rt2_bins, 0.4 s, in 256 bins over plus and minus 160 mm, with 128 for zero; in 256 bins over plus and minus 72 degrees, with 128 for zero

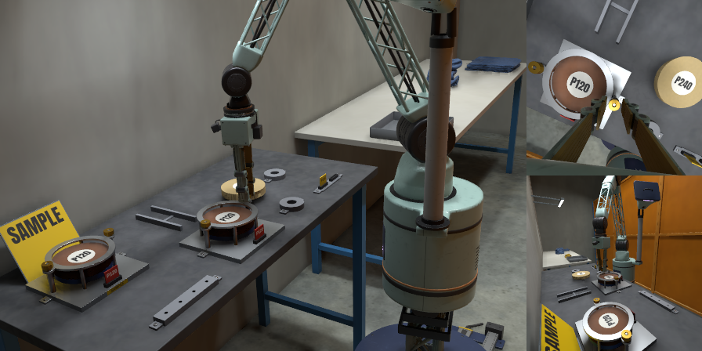R 522 217 957, -1 0 -100, 10 -99 0, 38. Base. Camera -128 1652 1619, 36 -86 -36, -93 -36 -6

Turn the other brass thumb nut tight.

0 128 128 128 128 128 134 238 128 128 128
